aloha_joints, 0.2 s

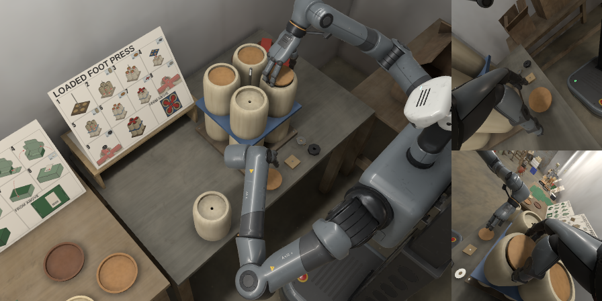R joints 61 48 -26 103 99 -91 -24, 545 -75 339, 0 2 -100, 6 100 2, 82, tips 17 -3 123, 28 97 125, 6 96 124, -14 43 57. L joints 16 55 -23 130 86 -79 -39, 417 129 113, -1 0 -100, 5 100 0, 95, tips 17 9 123, 29 -102 125, 6 -103 125, -13 -40 66. Torso joints 576. Base. Camera 0 740 1399, 37 -38 -84, -72 -70 0
[0.287, 0.964, -0.399, 2.267, 1.496, -1.374, -0.685, 0.99, 0.017, 0.009, 0.123, 0.029, -0.102, 0.125, 0.006, -0.103, 0.125, -0.013, -0.040, 0.066, 1.059, 0.833, -0.448, 1.805, 1.732, -1.594, -0.414, 0.86, 0.017, -0.003, 0.123, 0.028, 0.097, 0.125, 0.006, 0.096, 0.124, -0.014, 0.043, 0.057, 0.576, 0.000, 0.000, 0.000]

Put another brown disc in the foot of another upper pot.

[0.285, 0.899, -0.522, 2.236, 1.376, -1.310, -0.694, 0.99, 0.017, 0.008, 0.123, 0.028, -0.102, 0.125, 0.006, -0.102, 0.125, -0.013, -0.041, 0.067, 1.071, 0.832, -0.447, 1.798, 1.738, -1.603, -0.410, 0.88, 0.017, -0.003, 0.123, 0.028, 0.099, 0.125, 0.006, 0.099, 0.124, -0.013, 0.043, 0.057, 0.576, 0.000, 0.000, 0.000]
